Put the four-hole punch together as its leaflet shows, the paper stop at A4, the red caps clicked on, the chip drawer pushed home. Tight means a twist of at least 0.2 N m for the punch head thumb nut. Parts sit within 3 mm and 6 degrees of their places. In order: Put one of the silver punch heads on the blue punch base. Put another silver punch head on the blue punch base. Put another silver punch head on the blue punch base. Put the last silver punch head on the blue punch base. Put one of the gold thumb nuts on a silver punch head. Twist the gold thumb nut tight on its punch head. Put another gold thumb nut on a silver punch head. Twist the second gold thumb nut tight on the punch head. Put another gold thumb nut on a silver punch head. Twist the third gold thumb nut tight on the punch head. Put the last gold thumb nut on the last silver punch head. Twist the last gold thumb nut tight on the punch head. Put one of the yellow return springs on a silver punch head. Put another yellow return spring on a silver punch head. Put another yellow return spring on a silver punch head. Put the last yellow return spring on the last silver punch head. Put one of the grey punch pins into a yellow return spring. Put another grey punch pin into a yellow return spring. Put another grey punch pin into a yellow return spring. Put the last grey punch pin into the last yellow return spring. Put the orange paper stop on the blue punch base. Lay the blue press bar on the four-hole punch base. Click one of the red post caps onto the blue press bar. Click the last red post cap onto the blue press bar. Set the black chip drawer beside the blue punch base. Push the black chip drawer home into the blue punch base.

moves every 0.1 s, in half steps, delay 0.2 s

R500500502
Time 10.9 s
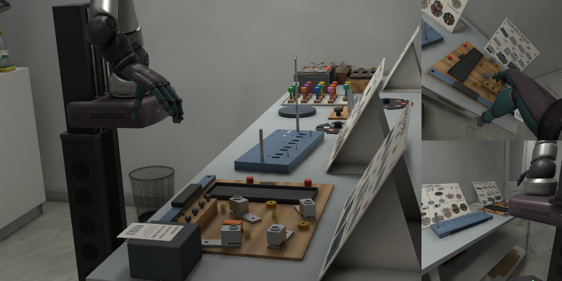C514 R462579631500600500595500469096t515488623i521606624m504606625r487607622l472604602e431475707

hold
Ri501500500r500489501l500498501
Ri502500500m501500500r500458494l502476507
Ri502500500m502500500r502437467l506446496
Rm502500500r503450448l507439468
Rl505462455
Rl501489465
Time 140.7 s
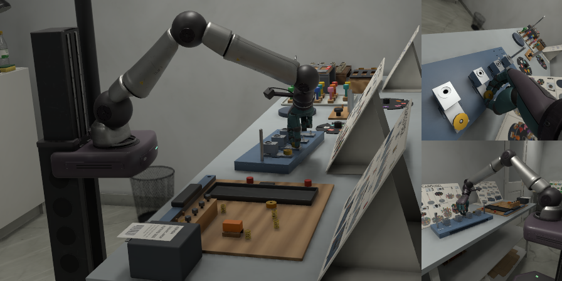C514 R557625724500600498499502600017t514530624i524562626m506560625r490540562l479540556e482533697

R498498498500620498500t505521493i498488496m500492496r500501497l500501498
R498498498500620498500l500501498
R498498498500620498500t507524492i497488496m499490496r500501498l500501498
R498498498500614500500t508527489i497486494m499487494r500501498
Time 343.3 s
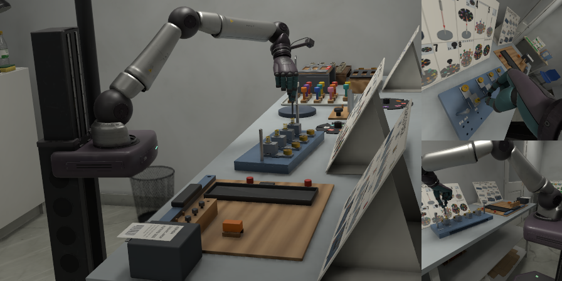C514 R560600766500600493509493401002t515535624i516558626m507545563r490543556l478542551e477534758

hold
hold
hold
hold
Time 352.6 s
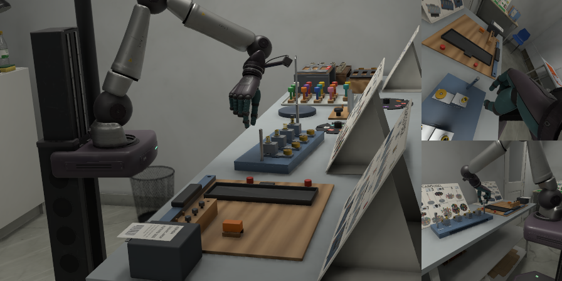C514 R521605708498600495449495414014t515526624i515567626m506543574r490540566l479539559e457512737

R429500349500544502500
R433498347500544500500
R438498344500544500500
R442498345500544500500
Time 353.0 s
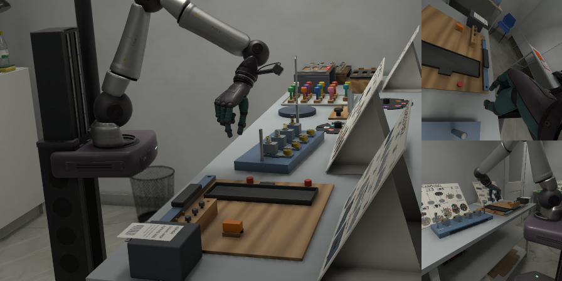C514 R509605684496600496429494430014t515526624i515567626m506543574r490540566l479539559e455511730

R445498342498546502500
R449498342498546502500e556530436
R452498339498544502500
R455500340500544500500
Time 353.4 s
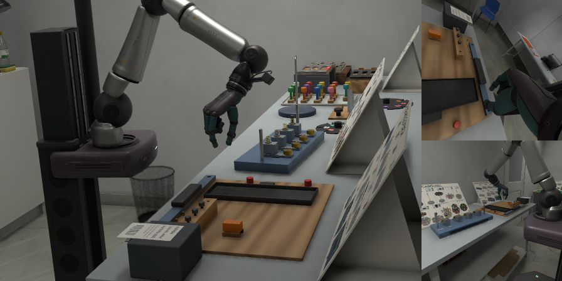C514 R499605658495600497413494451014t515526624i515567626m506543574r490540566l479539559e461513723

R460500339500544500500
R464500337500544500500
R468502338498544500500
R470510341498542500500
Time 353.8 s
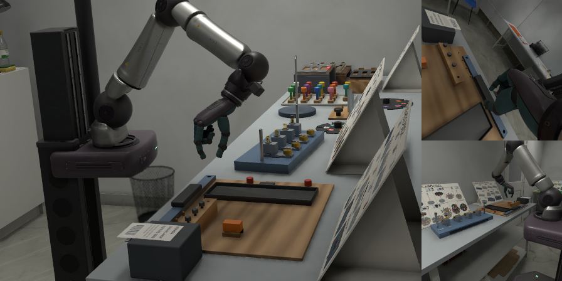C514 R493605631494600499403493475014t515526624i515567626m506543574r490540566l479539559e472520710

R474532358500538500500
R478554381500530500500
R486566421500520500500
R490562457498512500500
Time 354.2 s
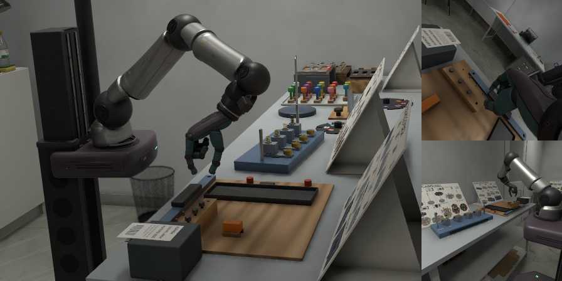C514 R488608606493600500400493499014t515526624i515567626m506543574r490540566l479539559e480535688

R497544485
R498526498
R500512502
R500506502
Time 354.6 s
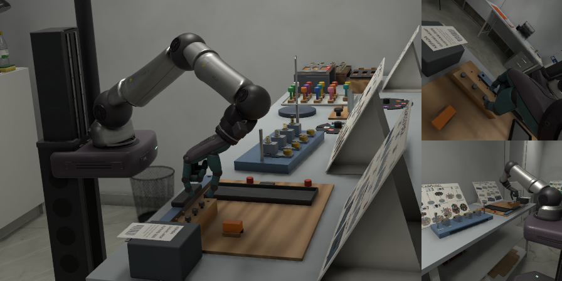C514 R486618597493600501400493506014t515526624i515567626m506543574r490540566l479539559e482547676

hold
hold
hold
hold
hold
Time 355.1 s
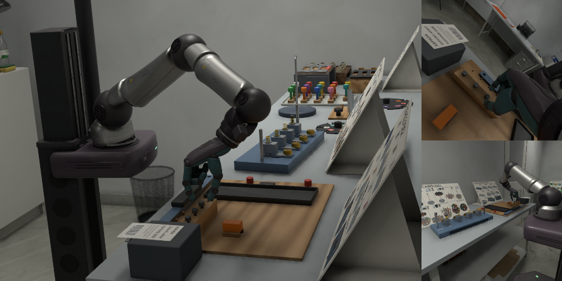C514 R487619597493600500400493506014t515526624i515567626m506543574r490540566l479539559e482548676

R499498504
R499498506
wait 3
R500508502
R499516504
R499522506
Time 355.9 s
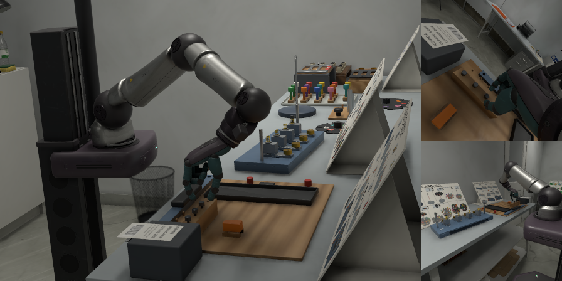C514 R487619598493600500400493506014t515526624i515567626m506543574r490540566l479539559e482547677

R499520506500498498500
hold
hold
hold
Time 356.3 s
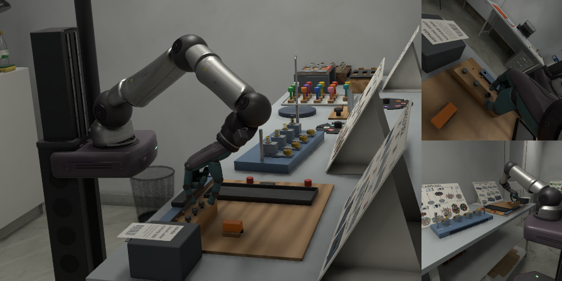C514 R487622598493600500400493506014t515526624i515567626m506543574r490540566l479539559e483548677

R498500502
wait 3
R500498500
R498498498
hold
hold
